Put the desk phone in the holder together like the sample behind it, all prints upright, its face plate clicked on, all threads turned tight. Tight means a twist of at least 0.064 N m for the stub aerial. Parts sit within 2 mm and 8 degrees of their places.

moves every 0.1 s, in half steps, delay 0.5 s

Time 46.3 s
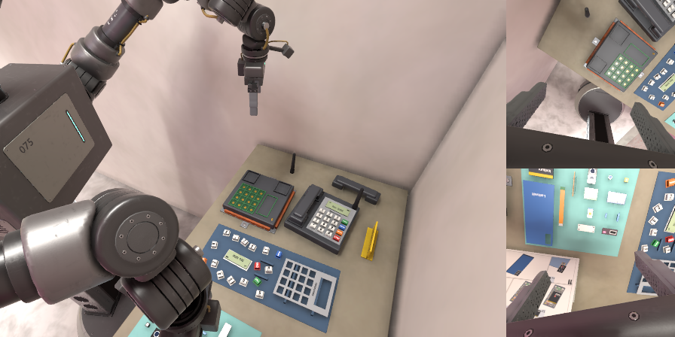C545 R476631285500600500510500600110e421547259 L502608427500600500490500400110e446535457

hold
L491498494500504500500
L477494485500510500500
L451486469500520500500
L425478451500532500500
L403472438500542500500
L398472433500544500500e462464506
L396472433500546500500e461464500
L398474433500544502500e465466492
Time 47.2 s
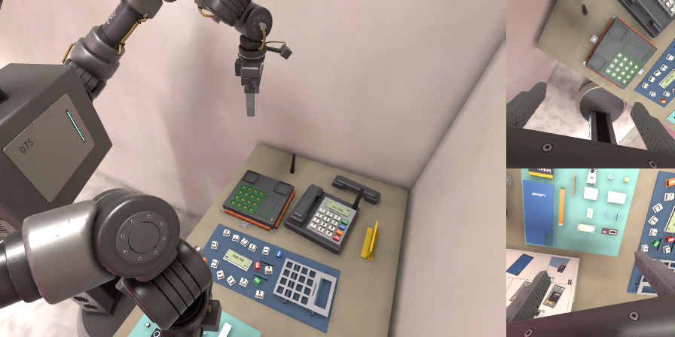C545 R476631285500600500510500600110e421547259 L501608425500600500487500401110e445534457

L398472433500546502500
L398472433500544502500
L398472433500546502500
L398474433500544502500
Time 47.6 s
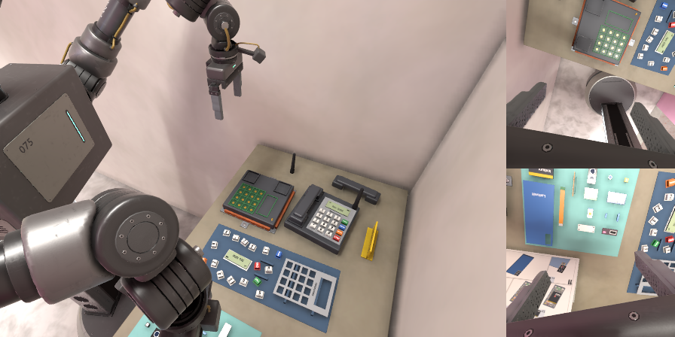C545 R476631285500600500510500600110e421547259 L482603413501600500460501408110e439528460

L412478442500538502500e471478473
L436484457500528502500
L464490476500516502500
hold
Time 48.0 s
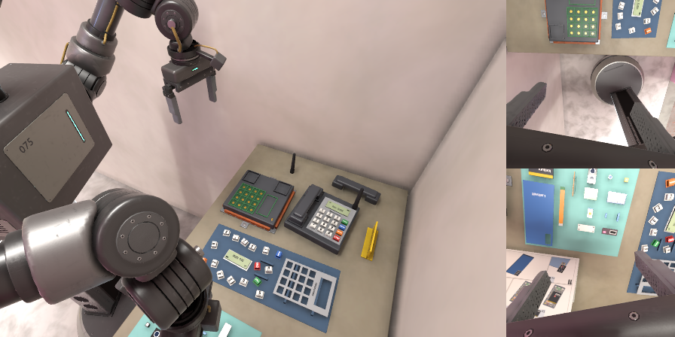C545 R476631285500600500510500600110e421547259 L462597400501600500435501424110e432522458

L498500498
hold
hold
B500500502
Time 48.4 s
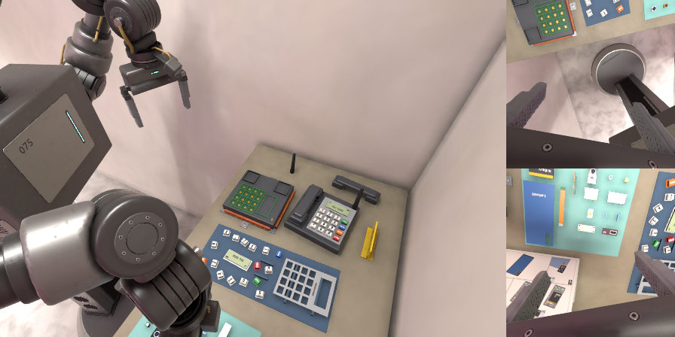C545 R476631284500600500510500600110e421548259 L447593390501600501419501441110e427518453

B500500511
L500500502 B500500528
R501498504 B500500547
R502498509 L500500508 B500500560
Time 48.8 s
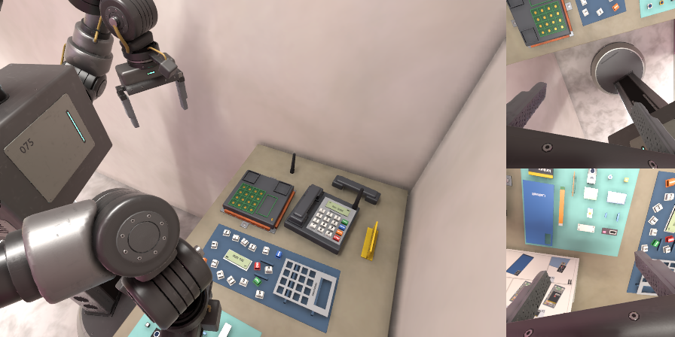C545 R476631285500600500510500600110e421547259 L446593390500600500418500443110e426517452

R502498509 L500500508 B500500566
B500500564
B500500555
B500500540
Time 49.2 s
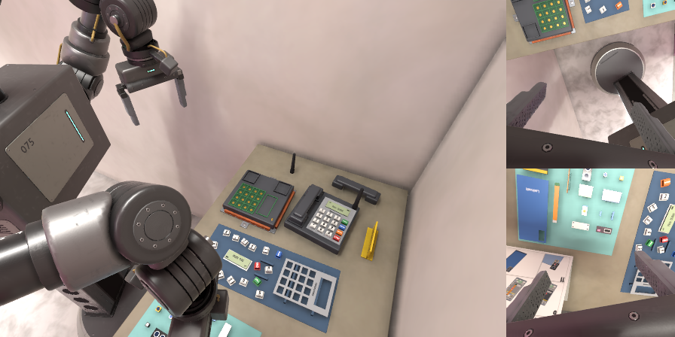C545 R481631290500600500505500600110e425547261 L445593393500600501421500439110e424517454

B500500520
R499500494
L501500494
R499500496
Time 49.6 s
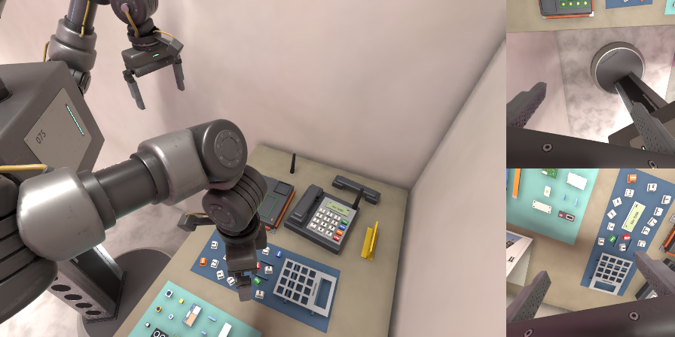C545 R495631317500600500487500599110e445547277 L441593412500600500434500425110e410517467

hold
hold
R497506505500496500500
R496518507500490500470
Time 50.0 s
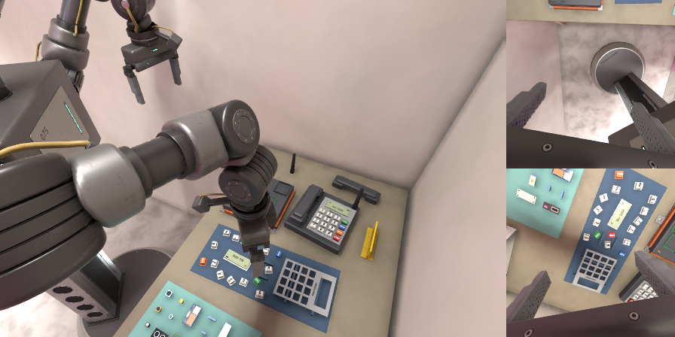C545 R498631324500600500481500598110e453547284 L439593416500600500438500422110e403517471

R491538514500482500500
R489554522500472500500
R485564530500466500500
R485566532500464500500
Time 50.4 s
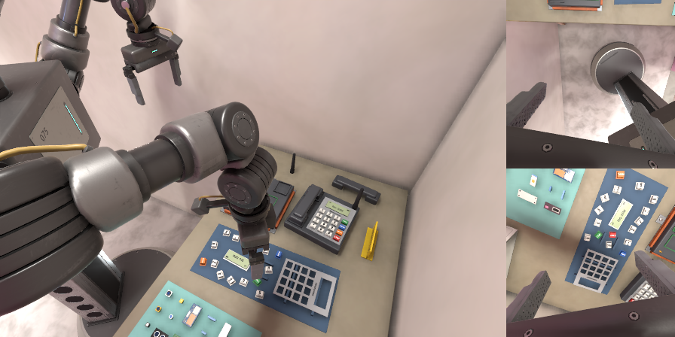C545 R498631324500600500481500598110e452547284 L440593416500600500438500422110e404517470

R483566531500466500500e527544506
R483564529500466500500
R483566529500466500500
R485566530500464500500
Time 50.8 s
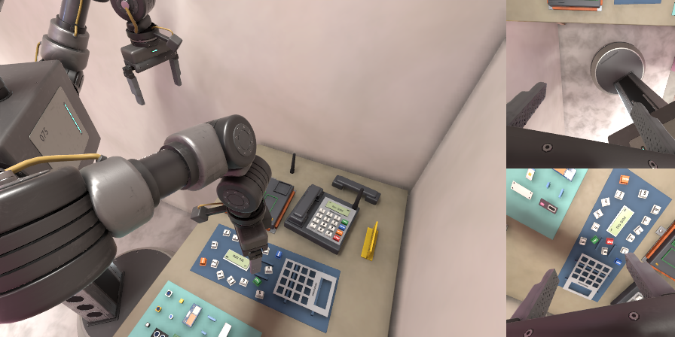C545 R496639327500600500468500595081e455550284 L440593415500600500438500422110e404517470

R485566532500464500500e525550516
R485564530500466500500e524554511
R483566529502466500500e523550517
R484566527502466500500
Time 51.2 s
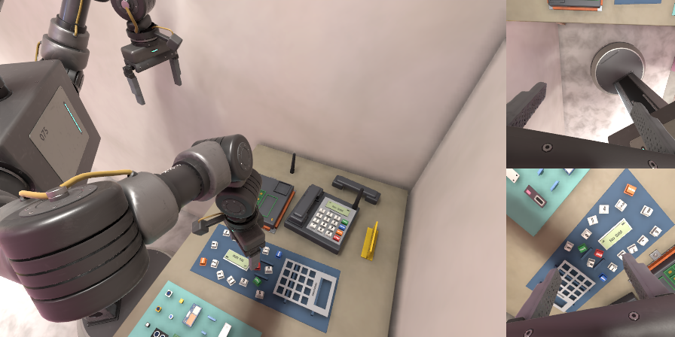C545 R493651333500600500446500584080e460558286 L440593416500600500438500422110e404517471

R486566528500466500500
R486562526500470498500
R492548519500480498500
R494534509500490500500
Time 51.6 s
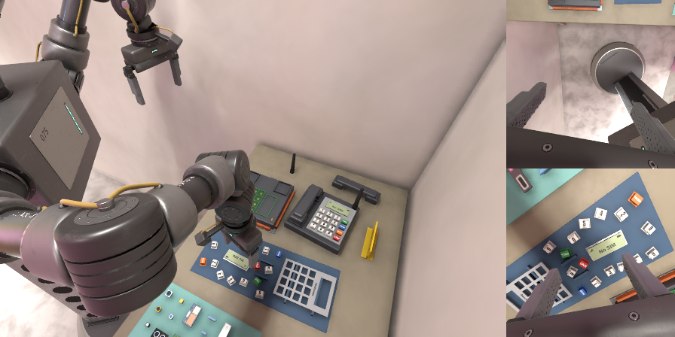C545 R490665339500600499428500569080e465567289 L440593416500600500438500422110e404517470

hold
hold
hold
R500500500
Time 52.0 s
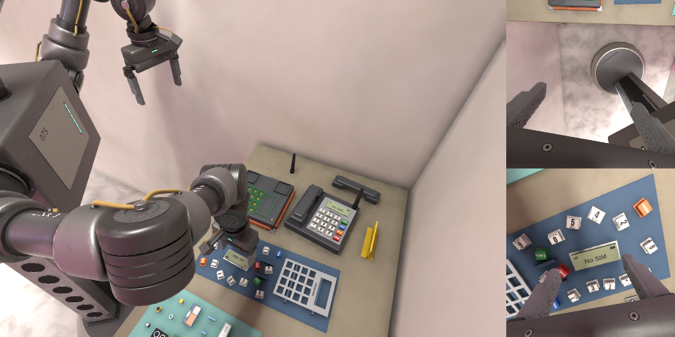C545 R488677344500600500415500552080e469575295 L440593416500600500438500422110e404517470

hold
R500506500
R500516502
R498524502500498500500
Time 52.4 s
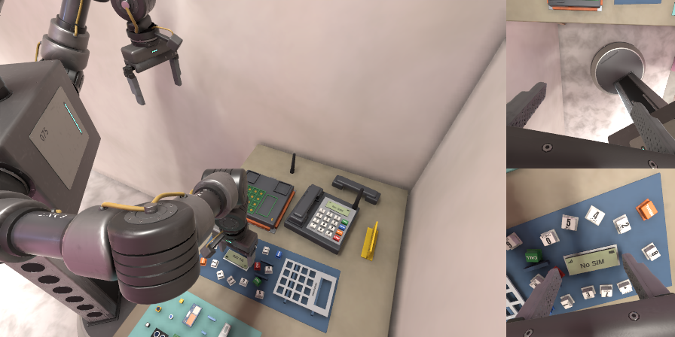C545 R487680344500600500413500550080e470578296 L440593416500600500438500422110e404517470

R498526502
R500522502
R500520502
R500514500
hold
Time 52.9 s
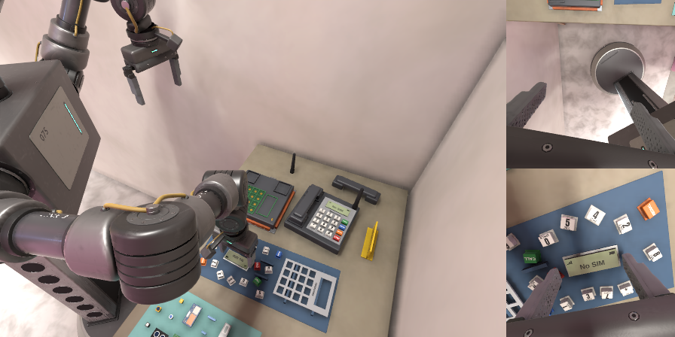C545 R487682345500600500414500550080e470579296 L440593416500600500438500422110e404517470

R500500500500500498491
hold
hold
hold
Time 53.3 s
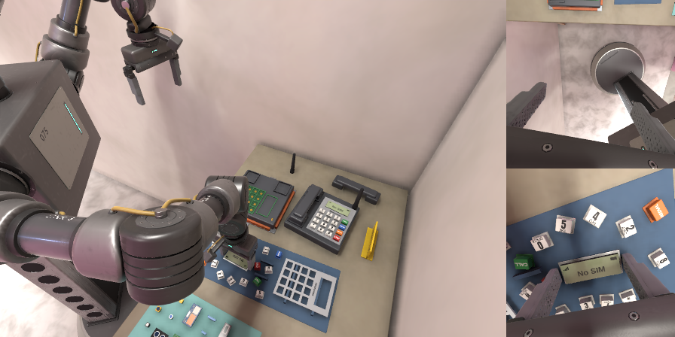C545 R487687345500600500413500549080e471582297 L440593416500600500438500422110e404517470

R500494500
R500482500e497480497
R503462507502494500500
R509446516500482500500
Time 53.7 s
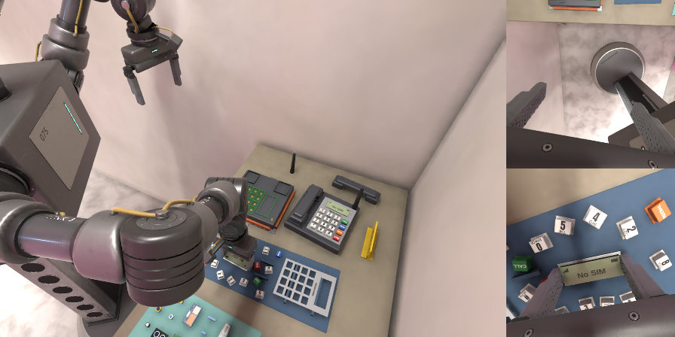C545 R487687345501600500413501549073e471583297 L440593416500600500438500422110e404517470

R521442537500460500500
R537448567500430498500
R548464588502408498500e508468588
R555482598503396497500e510490594
R557494598503396497500e510508596
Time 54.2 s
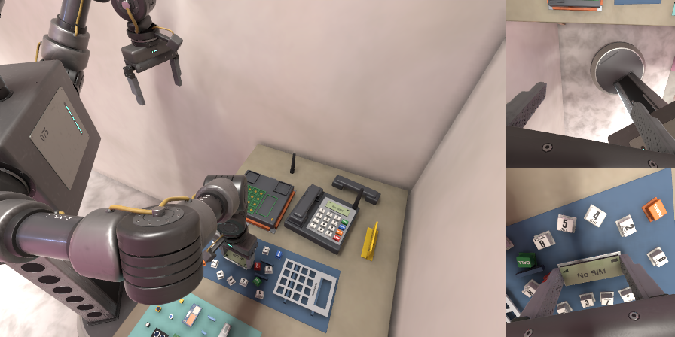C545 R487684345500600500413500548073e470580297 L440593416500600500438500422110e404517470

R555500598504394499500
R555500598504394499500e502522605
R551500595504396499500e497530608
R544502581504412499500e494534595
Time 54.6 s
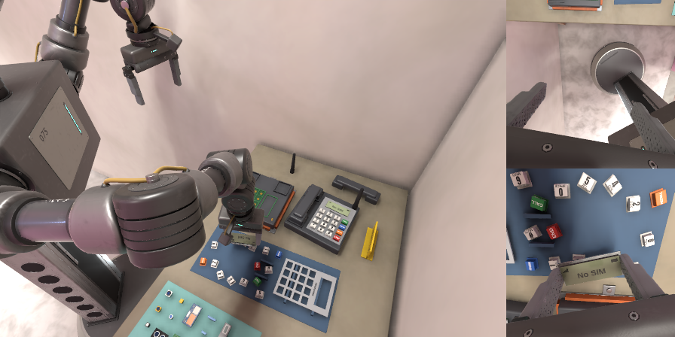C545 R494674356501600501400501509073e471573307 L440593415500600500438500422110e404517470

R531504558504436499500e493526572
R516510530502464498500e496522538
R506512510e500522518
R502514500
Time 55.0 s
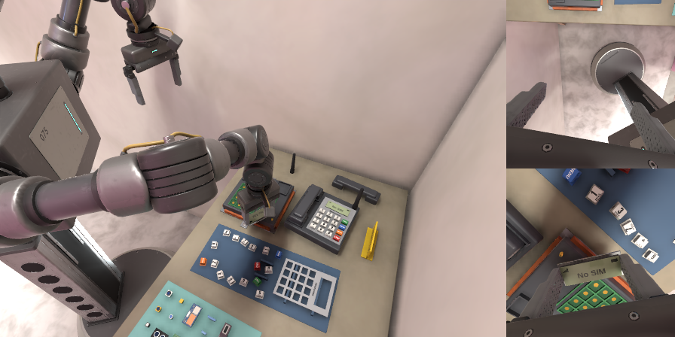C545 R505673375500600504418502442073e472575327 L440593416500600500438500422110e404517470

hold
hold
hold
hold
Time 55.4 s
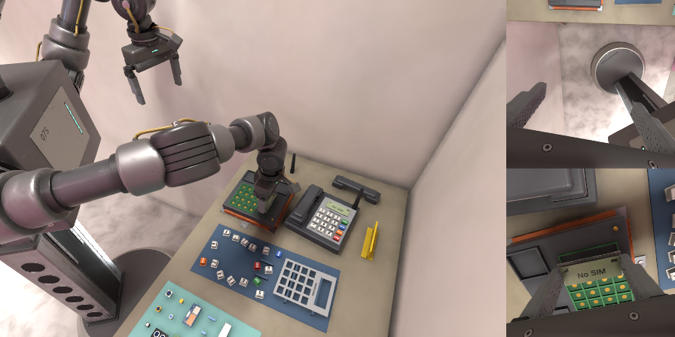C545 R511674388497600506453504412073e471580342 L440593416500600500438500422110e404517470

R498504500
R498510500
R498512500
R500510498
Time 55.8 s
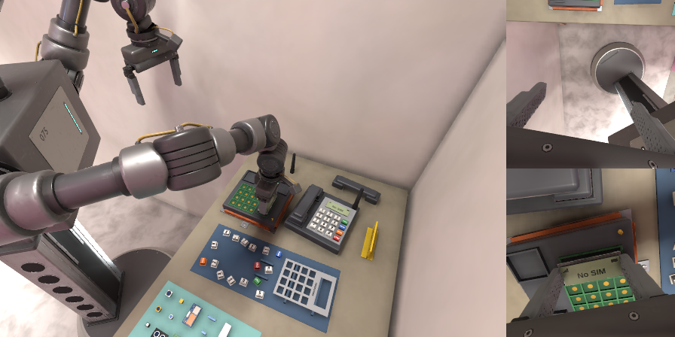C545 R511676388498600506454504411073e471583342 L440593416500600500438500422110e404517470

R500506498500498500500
R501504496
hold
R500500498500500500506
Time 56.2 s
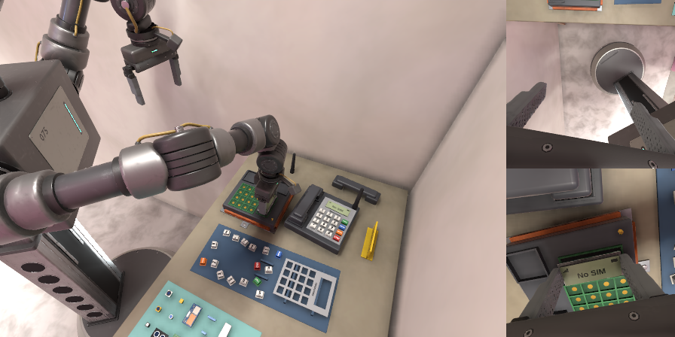C545 R511677388498600506454504411073e471583342 L440593416500600500438500422110e404517471

hold
hold
hold
hold
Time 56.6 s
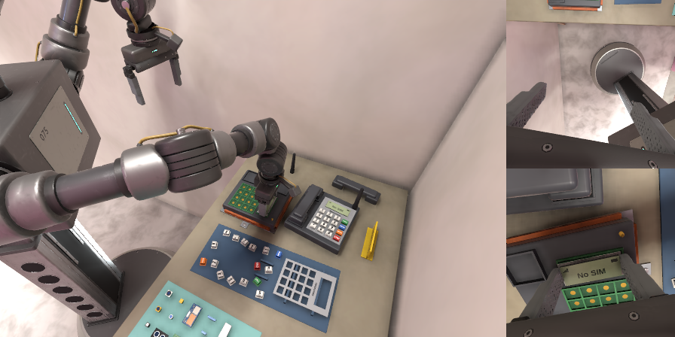C545 R511678388498600506455504411073e472584342 L440593416500600500438500422110e404517471

hold
R500494500
R498486500
R497480497
R490480492498500500460
R467486470498494500460
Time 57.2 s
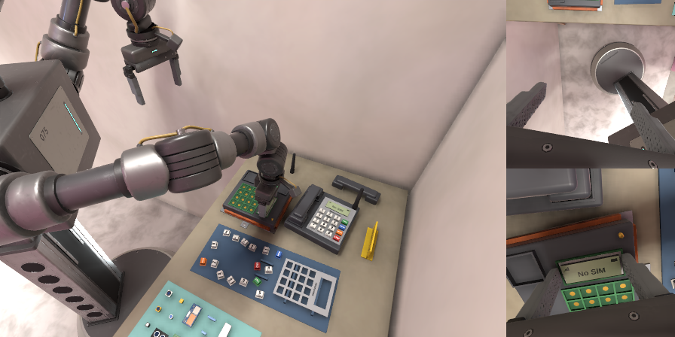C545 R511678387498600506455504411079e472584342 L440593416500600500438500422110e404517471

R444492447496490499460
R422498424496486499460
R412502414494484499461
R412516415495482497500e499484410
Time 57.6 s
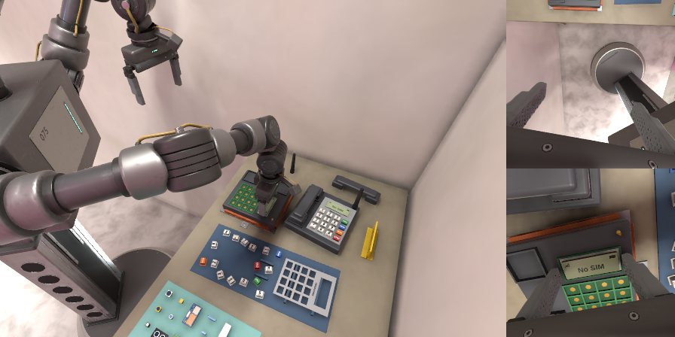C545 R511676387498600506455504411079e472583341 L440593416500600500438500422110e404517471

R420530425495484497500e497494428
R445536449496490499500
R471528473
R491516492500498502500
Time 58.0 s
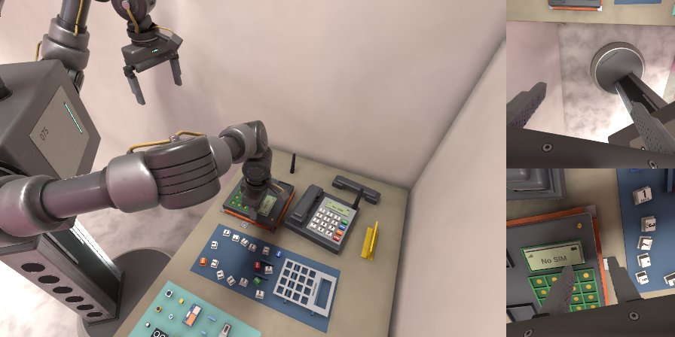C545 R500675376498600503461502408036e473578329 L440593416500600500438500422110e404517471

hold
R500500500
hold
hold
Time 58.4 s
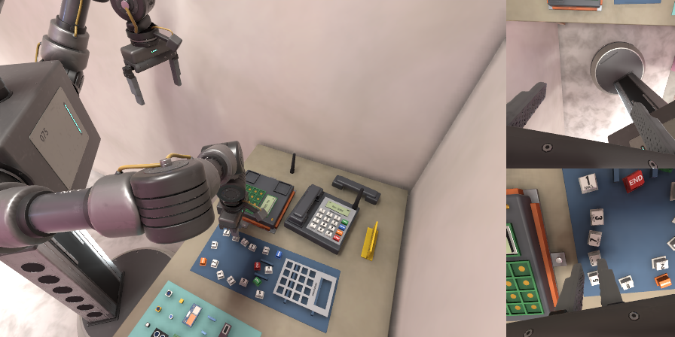C545 R486680364501600500470500405019e472576314 L440593416500600500438500422110e404518470

R500514500
R500526500
R498530500
R500520500
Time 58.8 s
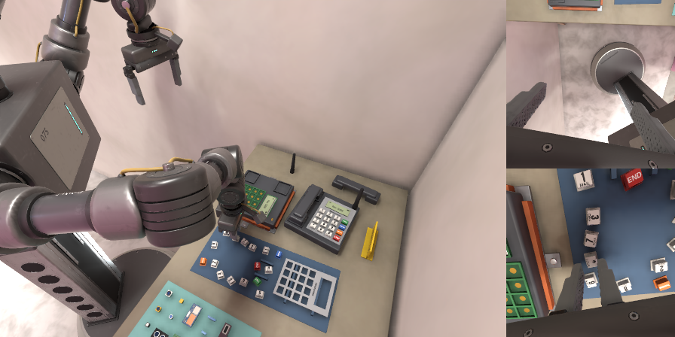C545 R486681363500600500470500405019e473578313 L440593416500600500438500422110e404518470

hold
R500504500500500500492
hold
hold
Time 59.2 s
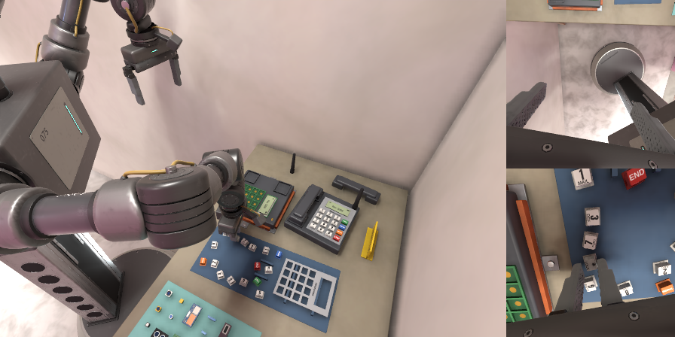C545 R486684363500600500470500405019e473580313 L440593416500600500438500422110e404518470

hold
R500498500
R500486500
R500472502500498500500
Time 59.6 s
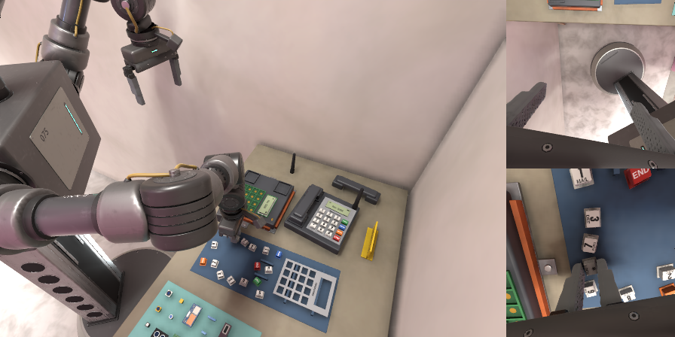C545 R485686363500600500470500405013e473582314 L440593416500600500438500422110e404518470

R503454515502488498500
R505444534503470497500
R511446572509438496500e493456543
R516458608513408495500e493466568
R519476629517390496500e495484581
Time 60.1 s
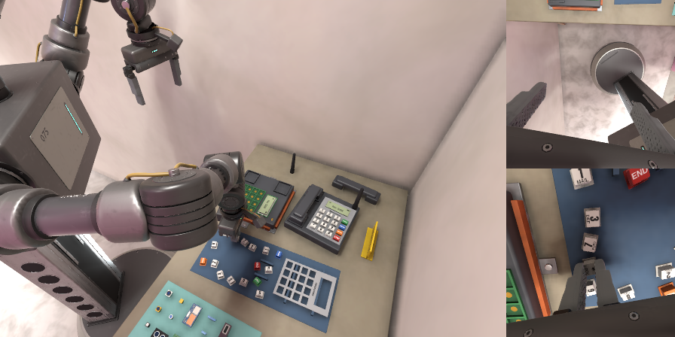C545 R486685363500600500470500405013e473581314 L440593416500600500438500422110e404518470

R518490633519384498500e493498589
R517498630520384502500e491510598
R515502620520390504500
R511502592515416505500
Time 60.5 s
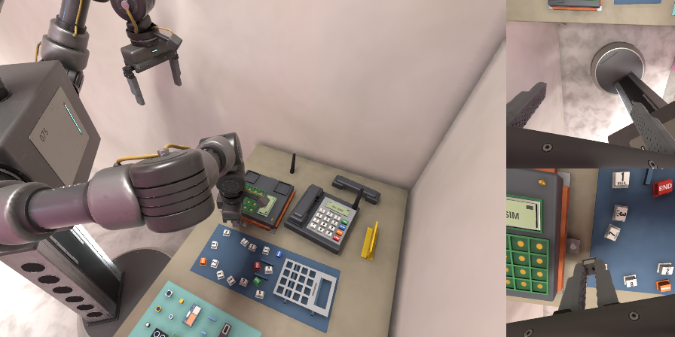C545 R487675372501600504498504400013e472574317 L440593415500600500438500422110e404517470

R506506559509446504500e492530556
R502512527504474501500
R500514508
R500510498
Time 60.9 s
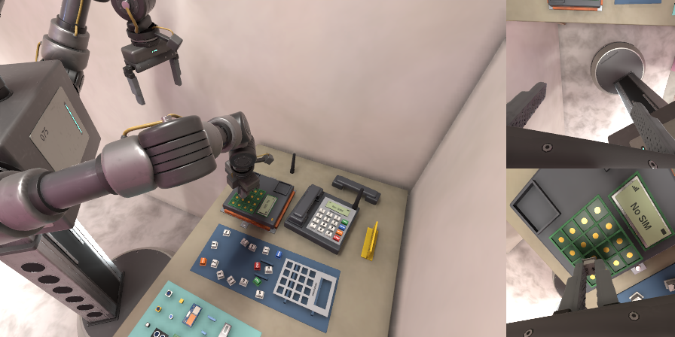C545 R491673398493599515568516428013e471572335 L440593416500600500438500422110e404517470

hold
hold
R500500500
hold
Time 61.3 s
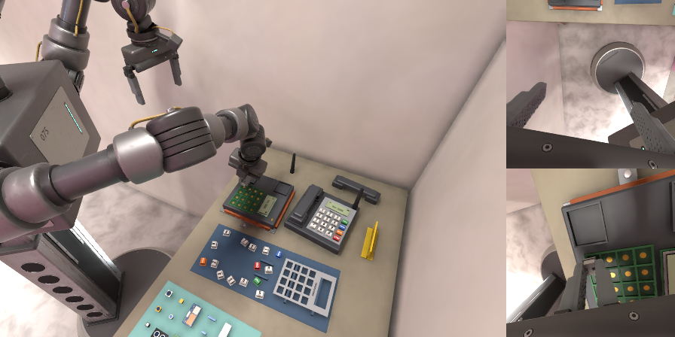C545 R492674409485597517587521456013e469578348 L440593416500600500438500422110e404517470

R500502498
R498506498
R498508498
R500508498
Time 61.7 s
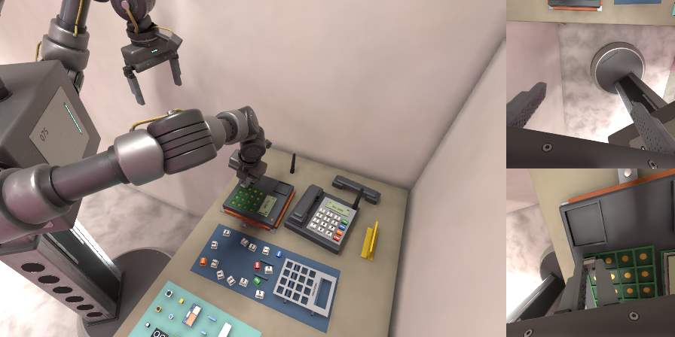C545 R492675408486597517587520456013e469578348 L440593416500600500438500422110e404517470

R500506498
R500506498
hold
R500502498
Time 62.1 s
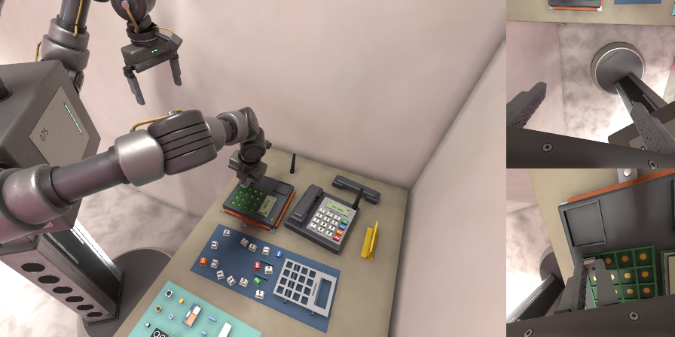C545 R492676408486598517587520456013e469579348 L440593416500600500438500422110e404517470

R500500498500500500506
hold
hold
hold
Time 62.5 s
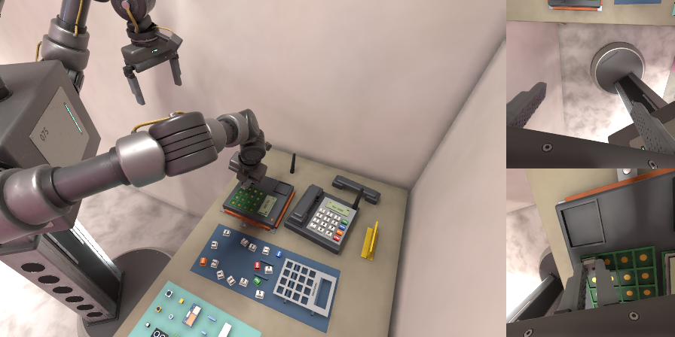C545 R492677408486597517587520456013e469580348 L440593416500600500438500422110e404517470

hold
hold
R500492502
R500486500
R499482496
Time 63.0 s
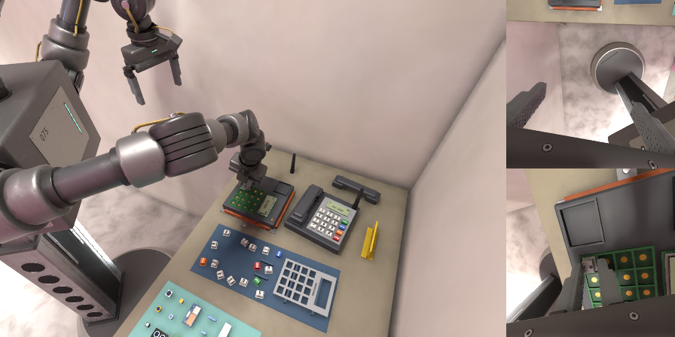C545 R492677408486597517587521456019e469580347 L440593416500600500438500422110e404517470

R499486485500498500503
R500490453497498497500
R502496416495498497500
R501500384493498494500e516486405
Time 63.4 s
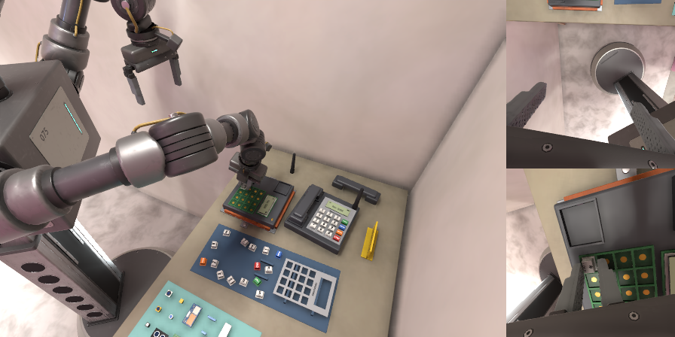C545 R492677408486597517587520456019e469580347 L440593416500600500438500422110e404517470

R500500367491496494500
R500500359491496492500e509492383
R501500361491496492500e502494388
R499500361491496492500e496498387
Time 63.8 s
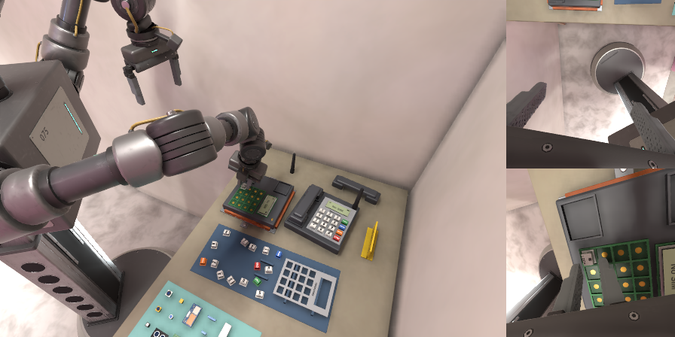C545 R492674404486598516588520457022e470577344 L440593416500600500438500422110e404517470

R501500363491494494500e489502389
R501500361489496494500e484506386
R501504363489496494500e479516389
R500516369491496492500e476518401
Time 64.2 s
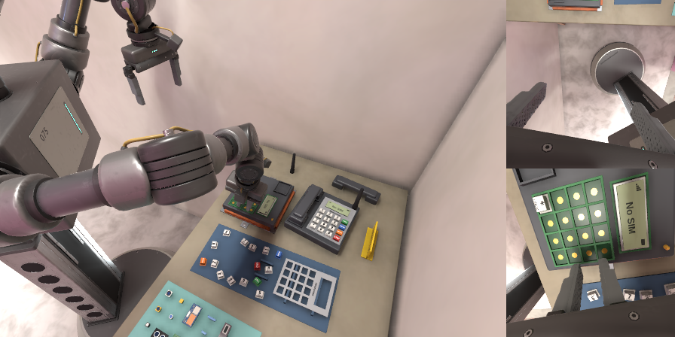C545 R492674380490599511589513457022e472573324 L440593415500600500438500422110e404517471

R500532385493496492500e477526415
R500534422495498495500e484532439
R501528459e494532470
R501516488e500518492
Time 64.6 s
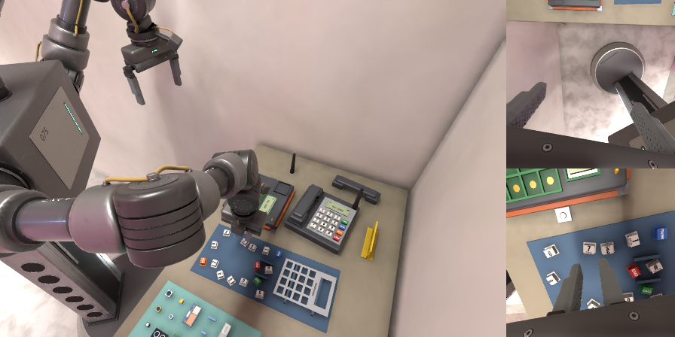C545 R492674353495600505591507460022e470574302 L440593416500600500438500422110e404517471

Re502506502
hold
hold
hold
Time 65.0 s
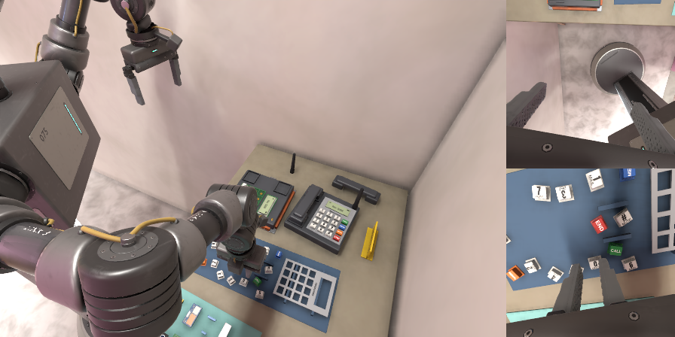C545 R492679331500600501592500461022e466579284 L440593415500600500438500422110e404517470

R500512500
R500524500
R498530500
R500522500
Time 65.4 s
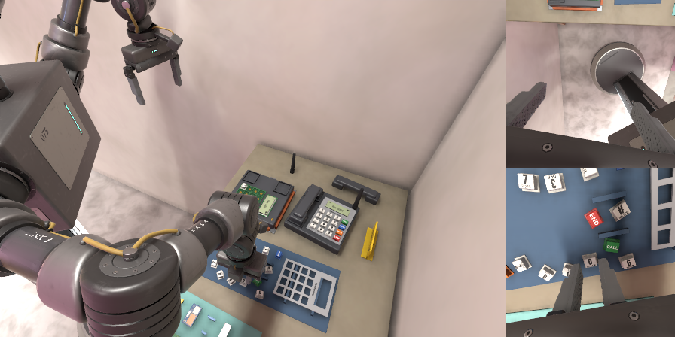C545 R492681329500600500592500462022e466581283 L440593416500600500438500422110e404517470

hold
R500504500500500500492
hold
hold
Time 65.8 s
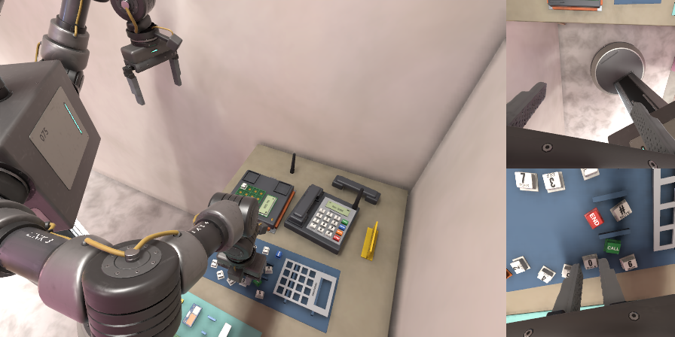C545 R492683329500600500592500462022e466582283 L440593416500600500438500422110e404517470

hold
R500496500
R500486500
R499472504500502500500
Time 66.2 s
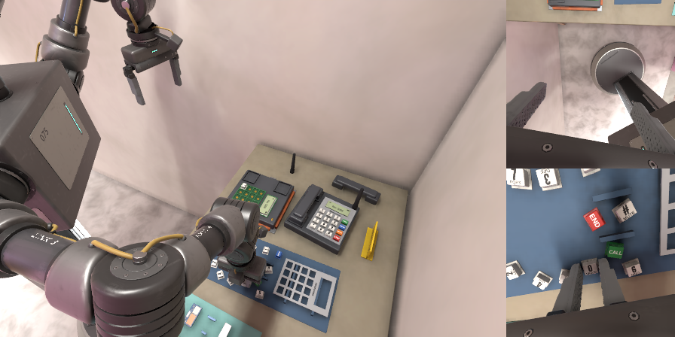C545 R492686329500600500592500462022e467584284 L440593416500600500438500422110e404517470

R499454516500510500500
R497444534500522502500
R495446572501546506500
R491458607502568511500
